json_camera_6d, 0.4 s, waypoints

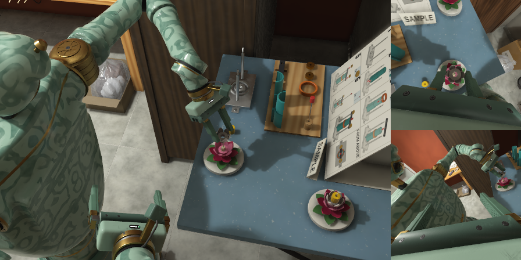R -130 124 825, -21 -54 81, 94 13 32, 110. L 75 7 1200, 43 80 41, -72 58 -38, 43. Camera 1946, -7 -60 -80
{"right": {"position": [-0.130, 0.124, 0.825], "rotation": [0.281, -0.830, -0.482, 0.937, 0.130, 0.323], "gripper": 0.110}, "left": {"position": [0.075, 0.007, 1.200], "rotation": [0.540, 0.132, -0.831, -0.722, 0.580, -0.377], "gripper": 0.043}}

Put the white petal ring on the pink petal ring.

{"right": {"position": [-0.130, 0.124, 0.824], "rotation": [0.281, -0.830, -0.482, 0.938, 0.130, 0.323], "gripper": 0.110}, "left": {"position": [0.076, 0.017, 1.211], "rotation": [0.531, 0.137, -0.836, -0.727, 0.580, -0.367], "gripper": 0.033}}
